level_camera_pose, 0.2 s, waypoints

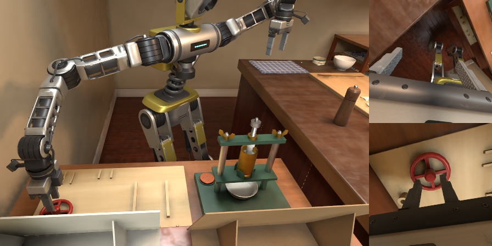R -375 637 524, 0 100 0, -11 0 99, 38. L 405 292 1079, 0 100 0, -69 0 -72, 110. Base. Camera 703, 3 54 84, 100 -5 0
R406659381500600500489500599038 L601573520500600500431500428110 B500500500

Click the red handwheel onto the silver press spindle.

R406663381
